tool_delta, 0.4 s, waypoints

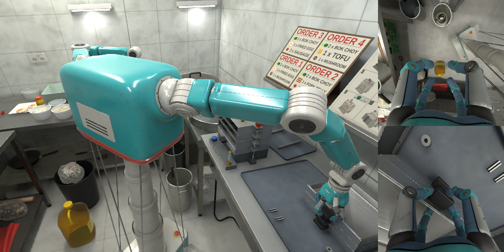R 474 665 490, 0 100 0, -24 0 97, 37, tips 0 -27 122, 20 0 122, 0 24 122, -22 0 122. L -308 471 1215, 0 100 0, 93 0 -37, 40, tips 0 26 123, 26 0 123, 0 -27 123, -27 0 123. Base. Camera 746, -1 52 86, 100 2 0

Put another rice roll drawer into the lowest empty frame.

R500500485501499500485t500529483i460500466m500459469r541500467 L500500500500500500501t500500500i501500500m500500500r500500500 B500500500
